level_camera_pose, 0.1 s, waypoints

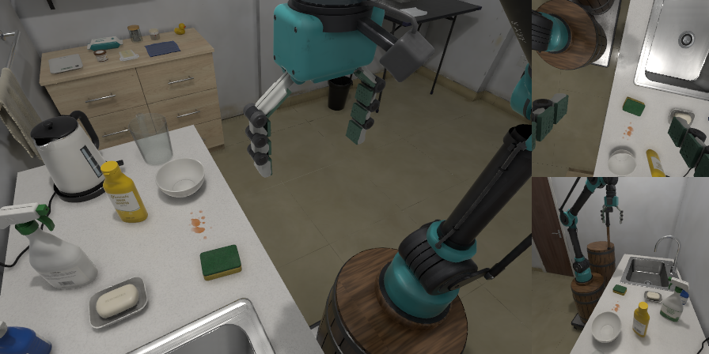R 52 233 277, 0 100 0, -90 0 -45, 116. Camera 697, -1 70 72, 100 1 0
R513558319500600500410500455116

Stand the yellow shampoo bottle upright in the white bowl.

hold
